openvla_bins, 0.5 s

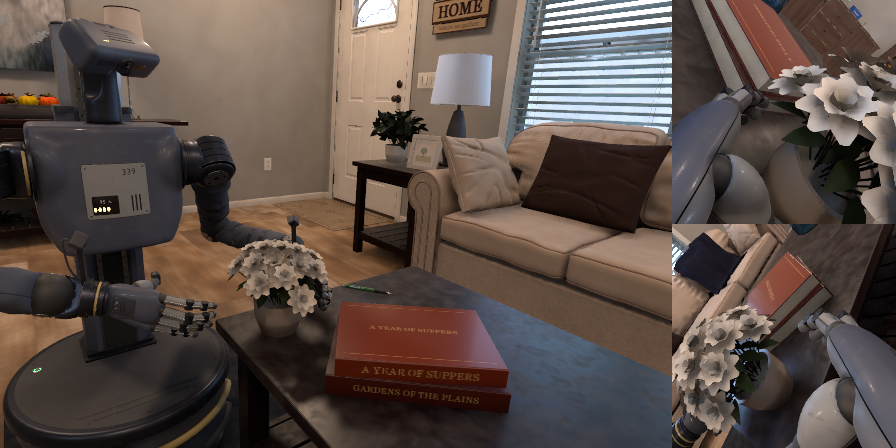R -285 128 806, 52 -4 85, 82 31 -49, 96, tips 15 -36 106, 21 129 108, 4 130 108, -13 131 104, -31 124 84. L -106 156 971, -40 41 -82, -91 -23 34, 96, tips 15 34 109, 21 -129 108, 4 -126 111, -12 -127 108, -29 -120 89. Camera 484, 4 -96 -27

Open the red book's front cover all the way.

128 128 128 128 128 128 255 128 128 128 128 128 128 128 128 128 128 128 128 128 128 128 148 110 170 128 128 128 255 128 127 128 128 130 129 128 128 128 128 128 128 128 128 128
